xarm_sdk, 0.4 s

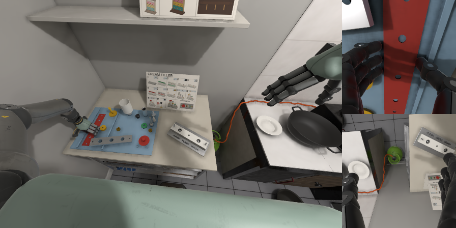R 409 -342 1360, 0 0 -100, 0 100 0, 126, tips 0 -75 145, 23 74 147, 0 74 147, -23 74 147. L 467 640 846, 0 0 -100, -3 100 0, 52, tips 0 35 145, 23 -34 147, 0 -34 147, -23 -34 147. Base. Camera 128 8 1608, 60 6 -80, 10 -99 0
right.set_servo_cartesian([409.4, -342.2, 1360.4, -180.0, -0.1, 180.0])
right.set_gripper_position(850)
right.move_thumb(0.0, -75.3, 145.1)
right.move_index(23.0, 73.7, 146.7)
right.move_middle(0.0, 73.7, 146.7)
right.move_ring(-23.0, 73.7, 146.7)
left.set_servo_cartesian([467.5, 640.4, 845.7, -179.8, 0.0, -178.5])
left.set_gripper_position(349)
left.move_thumb(0.0, 35.0, 145.0)
left.move_index(23.0, -34.4, 146.6)
left.move_middle(0.0, -34.5, 146.7)
left.move_ring(-23.0, -34.4, 146.6)
base.move(0.0, 0.0, 0.0)

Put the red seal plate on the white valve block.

right.set_servo_cartesian([409.4, -342.0, 1360.6, -180.0, -0.1, 180.0])
right.move_index(23.0, 73.6, 146.8)
right.move_middle(0.0, 73.6, 146.8)
right.move_ring(-23.0, 73.6, 146.8)
left.set_servo_cartesian([467.8, 641.0, 845.3, -179.9, 0.1, -178.5])
left.set_gripper_position(267)
left.move_thumb(0.0, 28.0, 145.0)
left.move_index(23.0, -27.4, 146.6)
left.move_middle(0.0, -27.1, 146.7)
left.move_ring(-23.0, -27.4, 146.6)
